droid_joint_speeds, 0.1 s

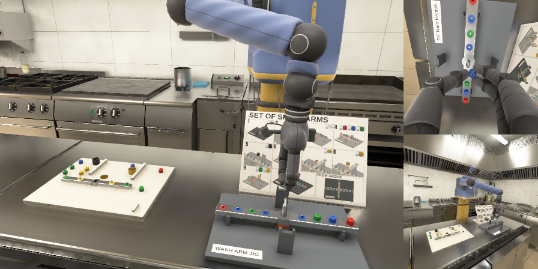R joints 90 22 -104 82 -77 2 -29, 852 -81 169, -1 0 -100, -100 2 1, 7, tips 0 -15 177, 15 14 178, -15 15 178. Torso joints 906. Base. Camera 1563 -193 565, -92 -17 -36, -18 98 0

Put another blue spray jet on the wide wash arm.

[-0.16, -0.20, -0.04, -0.23, 0.14, -0.12, 0.00, 1.00, 0.000, 0.000, 0.000, 0.000, 0.000, 0.000, 0.000, 0.000, 0.000, 0.000, 0.000, 0.000, 0.00]
